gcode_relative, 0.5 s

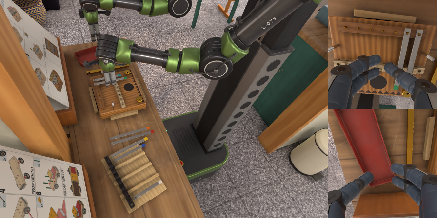R 527 -345 146, -1 0 -100, -1 100 0, 28, tips 0 -23 145, 12 22 147, -12 22 147. L 523 -89 108, 0 0 -100, 1 -100 0, 6, tips 0 12 145, 12 -11 147, -12 -11 146. Base. Camera 618 556 808, -30 -51 -81, -92 36 12

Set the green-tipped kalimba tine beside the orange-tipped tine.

T1 G91 G1 X0.0 Y-0.4 Z-0.1 A0.0 B0.0 C0.0 S28.6
T2 G91 G1 X0.2 Y-22.4 Z-1.9 A0.0 B0.0 C0.0 S5.7
